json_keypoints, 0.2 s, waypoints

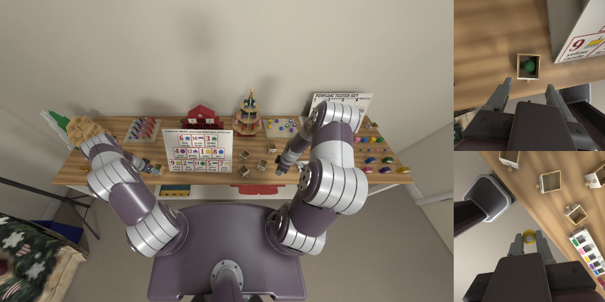R 371 -287 191, 0 0 -100, 88 -48 0, 28. L 426 468 81, 21 -10 -97, -37 -93 1, 72. Base. Head 0 57. Camera 13 1 942, 54 0 -84, 0 -100 0
{"right": {"points": [370.4, -287.1, 311.4, 349.6, -275.4, 191.4, 391.9, -298.4, 191.5]}, "left": {"points": [400.1, 479.4, 198.1, 408.4, 425.1, 81.9, 442.6, 510.6, 80.9]}, "base": [0.0, 0.0, 0.000], "head": [-0.001, 0.994]}

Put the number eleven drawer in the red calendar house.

{"right": {"points": [370.5, -287.0, 311.5, 362.0, -282.0, 191.5, 379.6, -291.6, 191.5]}, "left": {"points": [395.5, 477.4, 183.3, 412.8, 423.7, 67.8, 435.6, 512.9, 66.5]}, "base": [-0.1, 0.1, 0.000]}
